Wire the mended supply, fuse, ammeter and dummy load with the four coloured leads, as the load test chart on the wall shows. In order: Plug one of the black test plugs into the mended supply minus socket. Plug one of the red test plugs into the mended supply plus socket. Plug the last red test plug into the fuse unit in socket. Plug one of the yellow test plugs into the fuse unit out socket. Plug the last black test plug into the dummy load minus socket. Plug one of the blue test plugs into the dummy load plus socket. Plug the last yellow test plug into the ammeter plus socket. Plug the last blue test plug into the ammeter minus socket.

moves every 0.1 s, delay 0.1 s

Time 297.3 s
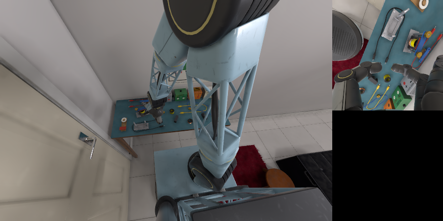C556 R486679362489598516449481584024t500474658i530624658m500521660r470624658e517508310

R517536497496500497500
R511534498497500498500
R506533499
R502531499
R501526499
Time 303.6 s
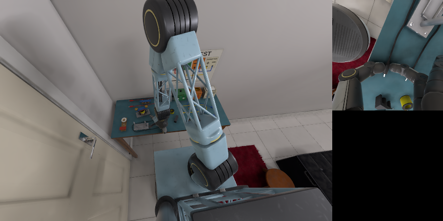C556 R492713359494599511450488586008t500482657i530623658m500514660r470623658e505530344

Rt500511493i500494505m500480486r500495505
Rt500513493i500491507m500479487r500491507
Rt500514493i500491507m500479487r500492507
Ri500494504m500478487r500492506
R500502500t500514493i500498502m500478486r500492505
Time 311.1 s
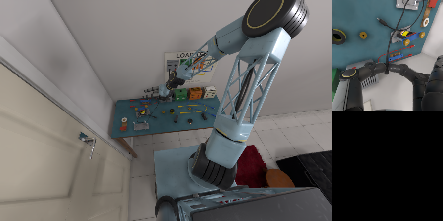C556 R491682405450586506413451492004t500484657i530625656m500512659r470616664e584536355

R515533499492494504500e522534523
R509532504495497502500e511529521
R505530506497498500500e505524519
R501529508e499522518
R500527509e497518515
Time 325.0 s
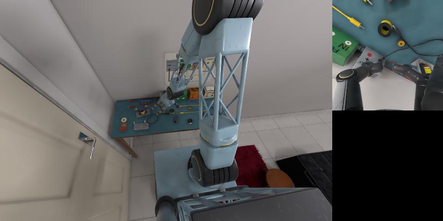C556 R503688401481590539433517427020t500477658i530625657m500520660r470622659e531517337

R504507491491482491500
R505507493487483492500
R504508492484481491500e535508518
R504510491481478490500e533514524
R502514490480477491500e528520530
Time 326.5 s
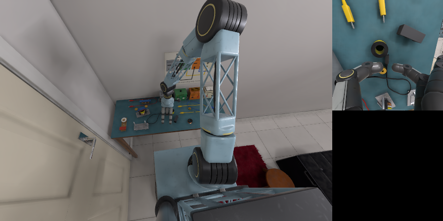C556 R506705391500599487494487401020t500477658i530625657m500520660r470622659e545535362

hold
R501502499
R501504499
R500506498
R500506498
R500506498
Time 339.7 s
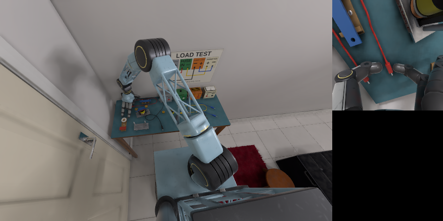C556 R424713412498600492476492403026t500475657i530624657m500523660r470623659e489563365

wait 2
Rt500499501
R501500499t500502501m500498500r500502498
R500500498t500504500m500495500
R500501497t500505500
R500502497t500504500m500495500
R501502498t500503500m500495500
R501502499t500503500m500495500
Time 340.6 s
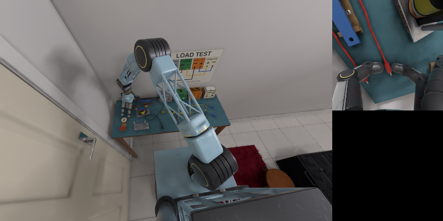C556 R424713411498600492476492403015t500479658i530624657m500518660r470622659e489563364

Rt500503500m500495500
R501502499t500503501m500495500
Rt500502499m500495497r500502498
Rt500507496i500496503m500486491r500499501
Rt500512492i500492506m500479485r500495504
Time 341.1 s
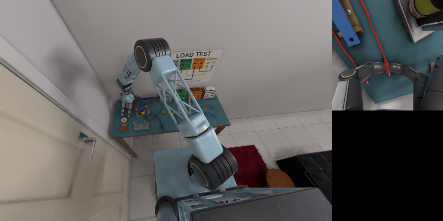C556 R424713411498600492476492403008t500482657i530624657m500513660r470622660e489563365

Rt500513492i500493506m500479486r500492506
Rt500514492i500492506m500479487r500491507
Ri500492506m500478487r500492506
Ri500492506r500492505
Rt500514492i500502498r500503497
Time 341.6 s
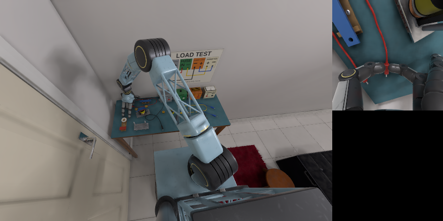C556 R424713411498600492476492403005t500483657i530612667m500511659r470611668e489563365

Ri500511492r500510493
Ri500510492r500514490
Ri500512490r500512490
hold
Rr500505495
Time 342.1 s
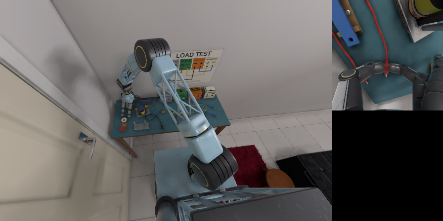C556 R424713411498600492476491403005t500483657i530623658m500511659r470622660e489563365

hold
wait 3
R501493499500499500500
R501484499500497500500
R501471500500495500500
R502464500500493500500
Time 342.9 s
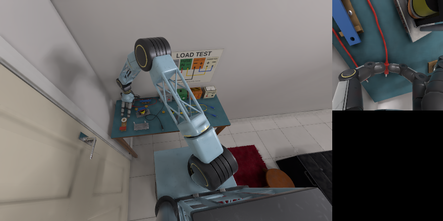C556 R424709411498600492479491403004t500483657i530626656m500510659r470622659e491560363

R504462500502491500500
R509462500504490500500
R518460500509487501500
R529458502515483502500
R539457502520479503500e535445465
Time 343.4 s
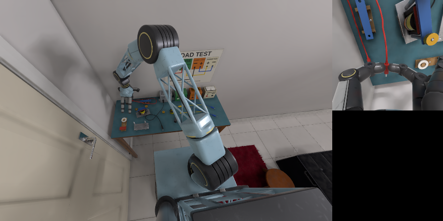C556 R429690411498600500497500400004t500483657i530626656m500510659r470622659e500542354

R544458503522478503500e545448466
R544460504522478503500e548453467
R542462504521479503500e543459465
R535467502519482502500e531465463
R530473502516485502500e518471461
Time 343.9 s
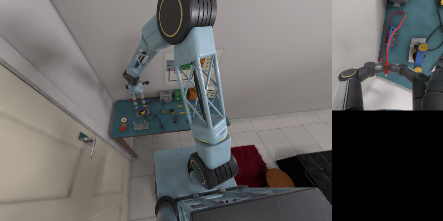C556 R449669415486593534533536413004t500483657i530626655m500510659r470622659e520520337

R527476502514487502500
R526471503512489502500
R525460503511493504500
R520458504508497505500
R511468502504501504500
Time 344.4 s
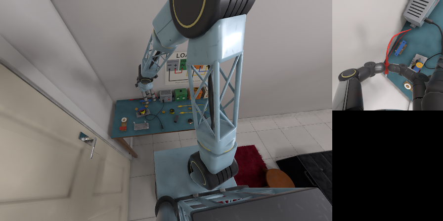C556 R461652417474583550545556431004t500483657i530626655m500510659r470622659e526509317

R504480502500504503500
R501486502499504503500
R501485501499504503500
R501485500499504503500e513496495
R500485501499504503500e511496493
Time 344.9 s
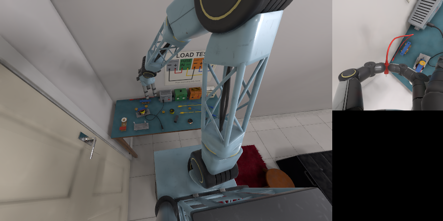C556 R463641418472581552538559429004t500483657i530626655m500510659r470622659e534506315

R499484500498504503500e510496492
R493475494495511507500e512495487
R485466488491519513500e512492481
R476466480488523516500
R470474475487524517500
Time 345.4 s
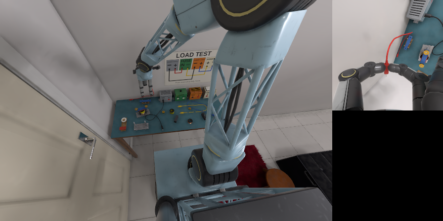C556 R459629415471582550514556418004t500483657i530626655m500510659r470622659e538504308

R467481472487525518500
R467482471487525518500
R468481470486525518500
R469481471486525518500
R468481472486525518500
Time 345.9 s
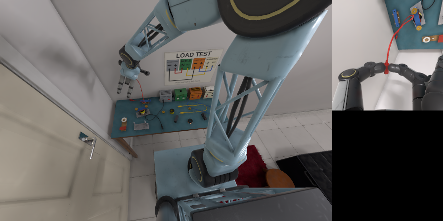C556 R442618401467583545462531413004t500483657i530626655m500510659r470622659e536502300

R468482471487525518500
R473484472487525518500
R480489471487525517500
R502503474488523513500
R527519478490520509500
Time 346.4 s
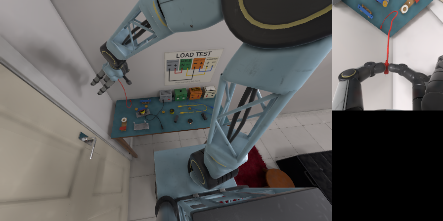C556 R428611387461582542423496437004t500483657i530626655m500510659r470622659e535500292

R545530483491517505500
R550533485493515504500
R549534486493515503500
R548534487493514502500
R546533493492511502500
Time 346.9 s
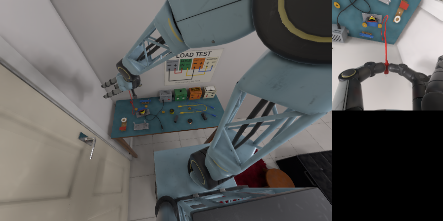C556 R449626379465584542409481463004t500483657i530626655m500510659r470622659e540499284

R542533500492508502500
R536530505492505502500
R529526508493502502500
R524522510494500502500
R522521512494500502500
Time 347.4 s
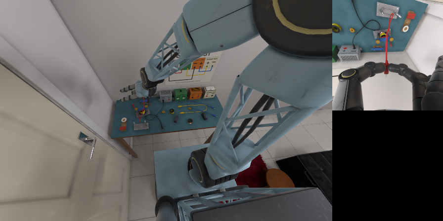C556 R467640380466587534407473475004t500483657i530626655m500510659r470622659e541500291

R523523513493500503500
R526526515493499504500e508506532
R529529516492499504500e510509536
R532532518491499504500e514512544
R536536521490499505500e522516551
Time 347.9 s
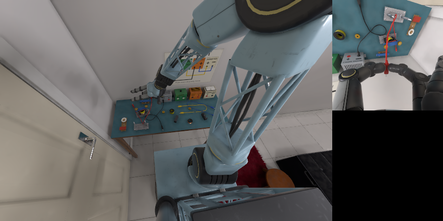C556 R479653387461589523409465479004t500483657i530626655m500510659r470622659e546504310

R539540523490499505500
R540541523489499505500
R540541522489499505500
R540541523489499506500
R538540523490499505500
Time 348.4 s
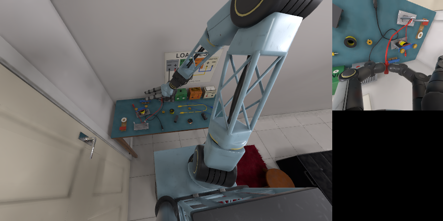C556 R498673398452588505413454484004t500483657i530626655m500510659r470622659e561518340

R534539521490499505500
R526535518493499503500
R518532514495500502500e509526529
R511528512497500501500e504522523
R505527510e503521520
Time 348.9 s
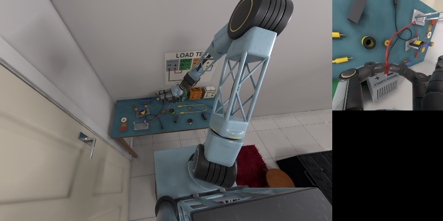C556 R511691407447584493416446490004t500483657i530626655m500510659r470622659e569535359

R503528510e503520518
R501527509e502519517
R500524508e502517515
R500519506e501513511
R500511503
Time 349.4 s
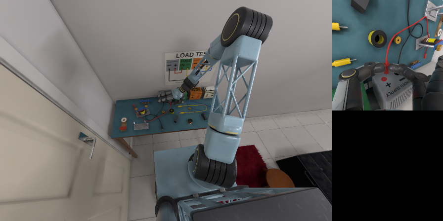C556 R512704412447584492416446490004t500483657i530626655m500510659r470622659e571545368

R500505501
hold
hold
hold
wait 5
R501500502500499501500
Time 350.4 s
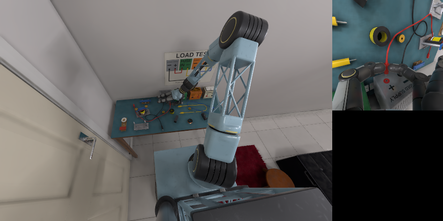C556 R511706413447584492416446490004t500483657i530626655m500510659r470622659e571546369

R500499504
R500499505
R500500504
R500500504
R500501504
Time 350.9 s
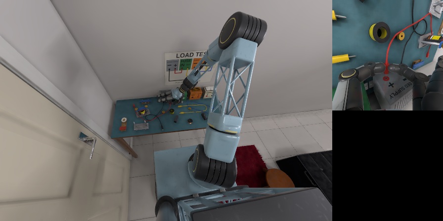C556 R511705415446584492417446490004t500483657i530626655m500510659r470622659e571547369

R500500503
R500501502
R501500503
R501500503
R501500503
